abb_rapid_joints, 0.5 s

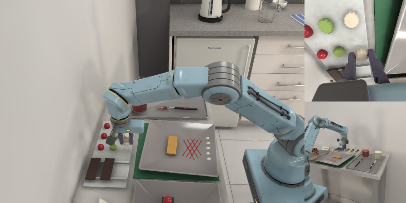R joints -20 46 -35 76 5 78 51, 665 8 46, 0 0 -100, -100 0 0, 25. Torso joints 434. Camera 507 718 728, 6 -81 -58, -100 -6 -2
MoveAbsJ [-19.7,46.5,-34.7,75.9,4.7,77.5,50.6], vmax, fine, tool0;
g_MoveTo 24.6;
Set_torso [434.0];

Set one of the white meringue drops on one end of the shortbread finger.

MoveAbsJ [-25.6,34.1,-40.2,99.7,8.0,65.3,51.1], vmax, fine, tool0;
g_MoveTo 23.9;
